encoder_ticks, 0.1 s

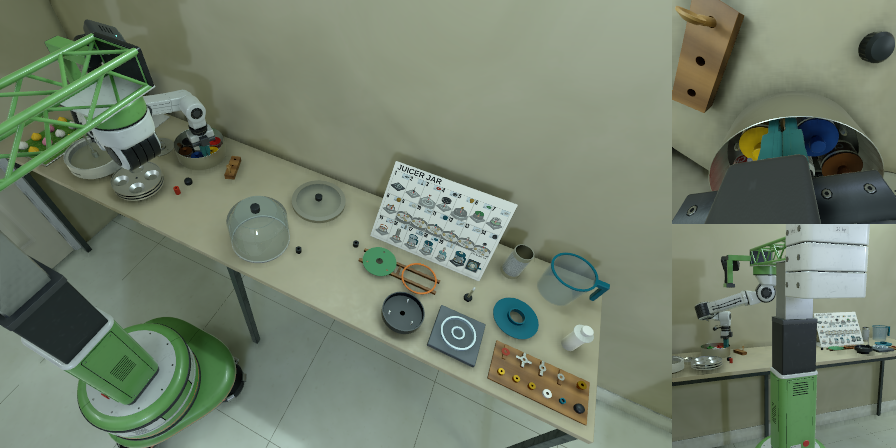R joints -78 74 104 102 -71 -79 92, 711 169 882, 0 0 -100, -87 49 0, 5. Torso joints 486. Base. Camera -149 -815 1977, 57 24 -79, 45 -89 4
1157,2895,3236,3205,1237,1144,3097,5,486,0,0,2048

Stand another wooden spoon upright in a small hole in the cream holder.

1157,2894,3236,3205,1237,1144,3097,20,486,0,0,2048
